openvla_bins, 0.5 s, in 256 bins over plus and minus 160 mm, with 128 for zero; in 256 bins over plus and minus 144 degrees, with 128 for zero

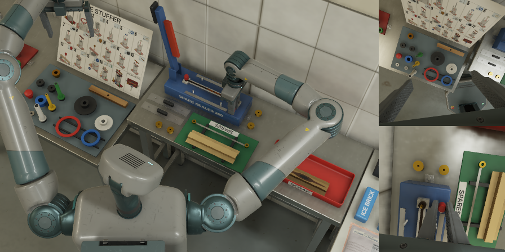R 161 -65 1869, 1 53 85, -50 74 -46, 17. L -396 -314 1690, 1 54 84, 100 -1 -1, 128. Base. Camera 2447, -2 -53 -85

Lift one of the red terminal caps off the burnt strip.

128 131 132 128 128 128 64 128 128 128 128 128 128 255 128 128 128
